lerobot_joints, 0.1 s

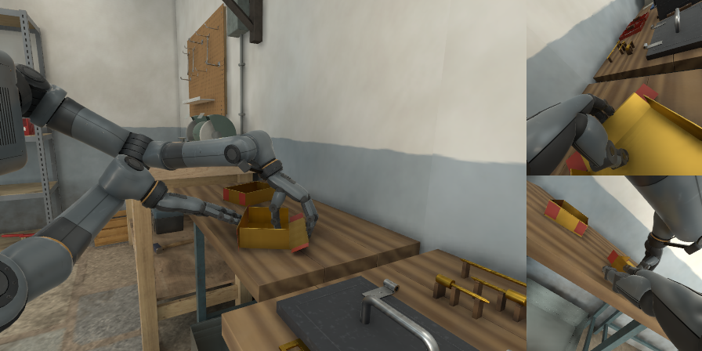R joints 29 18 -70 108 -16 -86 76, 476 81 -6, 24 2 -97, 97 8 24, 47, tips 72 87 86, 34 146 93, 6 155 99, -22 144 98. L joints 50 25 -44 76 44 -62 17, 695 31 18, -4 -3 -100, -86 51 2, 53, tips 17 -16 124, 28 -90 124, 6 -81 125, -16 -80 121. Torso joints 587. Base. Camera 461 -600 272, 25 95 -18, 97 -25 1
{"right_j1.pos": 29.2, "right_j2.pos": 17.7, "right_j3.pos": -70.3, "right_j4.pos": 108.2, "right_j5.pos": -16.5, "right_j6.pos": -85.8, "right_j7.pos": 75.9, "right_grip.pos": 49, "right_thumb_x.pos": 71.6, "right_thumb_y.pos": 86.7, "right_thumb_z.pos": 86.1, "right_index_x.pos": 33.7, "right_index_y.pos": 145.9, "right_index_z.pos": 92.7, "right_middle_x.pos": 5.6, "right_middle_y.pos": 154.8, "right_middle_z.pos": 99.2, "right_ring_x.pos": -21.8, "right_ring_y.pos": 144.1, "right_ring_z.pos": 97.6, "left_j1.pos": 50.4, "left_j2.pos": 24.5, "left_j3.pos": -44.1, "left_j4.pos": 75.7, "left_j5.pos": 44.1, "left_j6.pos": -61.7, "left_j7.pos": 17.1, "left_grip.pos": 55, "left_thumb_x.pos": 16.8, "left_thumb_y.pos": -15.8, "left_thumb_z.pos": 123.6, "left_index_x.pos": 27.5, "left_index_y.pos": -90.0, "left_index_z.pos": 124.2, "left_middle_x.pos": 5.6, "left_middle_y.pos": -81.0, "left_middle_z.pos": 125.0, "left_ring_x.pos": -15.5, "left_ring_y.pos": -79.9, "left_ring_z.pos": 121.1, "t1.pos": 586.7, "forward.pos": 0.0, "left.pos": 0.0, "turn_left.pos": 0.0}

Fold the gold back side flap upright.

{"right_j1.pos": 29.3, "right_j2.pos": 17.5, "right_j3.pos": -69.3, "right_j4.pos": 107.6, "right_j5.pos": -15.4, "right_j6.pos": -85.8, "right_j7.pos": 75.7, "right_grip.pos": 50, "right_thumb_x.pos": 71.6, "right_thumb_y.pos": 86.7, "right_thumb_z.pos": 86.0, "right_index_x.pos": 34.1, "right_index_y.pos": 146.0, "right_index_z.pos": 92.9, "right_middle_x.pos": 5.6, "right_middle_y.pos": 157.3, "right_middle_z.pos": 96.1, "right_ring_x.pos": -22.9, "right_ring_y.pos": 149.2, "right_ring_z.pos": 90.5, "left_j1.pos": 44.9, "left_j2.pos": 27.3, "left_j3.pos": -43.3, "left_j4.pos": 83.1, "left_j5.pos": 40.6, "left_j6.pos": -59.0, "left_j7.pos": 19.1, "left_grip.pos": 40, "left_thumb_x.pos": 16.8, "left_thumb_y.pos": -11.8, "left_thumb_z.pos": 123.6, "left_index_x.pos": 26.3, "left_index_y.pos": -77.6, "left_index_z.pos": 124.3, "left_middle_x.pos": 5.6, "left_middle_y.pos": -81.5, "left_middle_z.pos": 124.8, "left_ring_x.pos": -15.5, "left_ring_y.pos": -82.2, "left_ring_z.pos": 121.1, "t1.pos": 586.4, "forward.pos": 0.0, "left.pos": 0.0, "turn_left.pos": 0.0}
